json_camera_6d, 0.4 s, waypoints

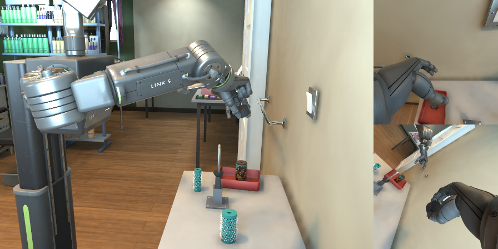R 133 -36 811, 43 81 40, 34 -55 76, 24, tips 13 21 104, 20 57 105, 5 59 105, -9 36 47, -18 35 43. L 194 -36 1211, 15 95 -26, -95 7 -29, 64, tips 12 -1 105, 20 -78 105, 6 -78 105, -8 -34 55, -18 -33 50. Base. Camera 573, 1 -97 -25
{"right": {"position": [0.133, -0.036, 0.811], "rotation": [-0.834, 0.190, 0.517, 0.345, -0.552, 0.759], "gripper": 0.024, "thumb": [0.013, 0.021, 0.104], "index": [0.020, 0.057, 0.105], "middle": [0.005, 0.059, 0.105], "ring": [-0.009, 0.036, 0.047], "little": [-0.018, 0.035, 0.043]}, "left": {"position": [0.194, -0.036, 1.211], "rotation": [0.262, -0.290, -0.921, -0.953, 0.070, -0.293], "gripper": 0.064, "thumb": [0.012, -0.001, 0.105], "index": [0.020, -0.078, 0.105], "middle": [0.006, -0.078, 0.105], "ring": [-0.008, -0.034, 0.055], "little": [-0.018, -0.033, 0.050]}, "base": [0.000, 0.000, 0.000]}

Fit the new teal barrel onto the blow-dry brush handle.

{"right": {"position": [0.133, -0.036, 0.811], "rotation": [-0.834, 0.190, 0.517, 0.344, -0.552, 0.759], "gripper": 0.009, "thumb": [0.014, 0.040, 0.098], "index": [0.019, 0.050, 0.103], "middle": [0.005, 0.048, 0.101], "ring": [-0.009, 0.036, 0.047], "little": [-0.018, 0.035, 0.043]}, "left": {"position": [0.153, 0.005, 1.057], "rotation": [0.139, -0.294, -0.946, -0.988, 0.027, -0.154], "gripper": 0.065, "thumb": [0.012, 0.000, 0.105], "index": [0.020, -0.078, 0.105], "middle": [0.006, -0.078, 0.105], "ring": [-0.008, -0.034, 0.056], "little": [-0.017, -0.033, 0.050]}, "base": [0.000, 0.000, 0.000]}
